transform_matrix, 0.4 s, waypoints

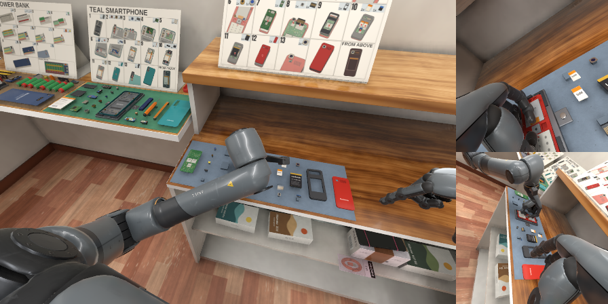R 441 -239 144, -1 -1 -100, 43 90 -1, 71, tips 17 -13 122, 29 105 124, 6 45 83, -13 40 77. L 522 123 13, -2 -6 -100, -95 -32 4, 3, tips 17 -32 108, 25 -60 109, 6 -44 75, -13 -40 67. Base. Camera 125 31 506, 65 27 -71, 39 -92 0
right matrix: -0.904 0.428 -0.005 0.441 0.428 0.904 -0.007 -0.239 0.001 -0.009 -1.000 0.144; gripper: 0.071; thumb: 0.017 -0.013 0.122; index: 0.029 0.105 0.124; middle: 0.006 0.045 0.083; ring: -0.013 0.040 0.077
left matrix: 0.318 -0.948 -0.025 0.522 -0.947 -0.316 -0.062 0.123 0.051 0.043 -0.998 0.013; gripper: 0.003; thumb: 0.017 -0.032 0.108; index: 0.025 -0.060 0.109; middle: 0.006 -0.044 0.075; ring: -0.013 -0.040 0.067
base: 0.000 0.000 0.000

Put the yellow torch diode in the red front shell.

right matrix: -0.906 0.424 -0.005 0.442 0.424 0.906 -0.008 -0.232 0.001 -0.009 -1.000 0.143; gripper: 0.063; thumb: 0.017 -0.007 0.123; index: 0.028 0.094 0.125; middle: 0.006 0.043 0.075; ring: -0.013 0.040 0.067
left matrix: 0.318 -0.948 -0.025 0.522 -0.947 -0.316 -0.062 0.123 0.051 0.043 -0.998 0.016; index: 0.025 -0.059 0.109; middle: 0.006 -0.044 0.074
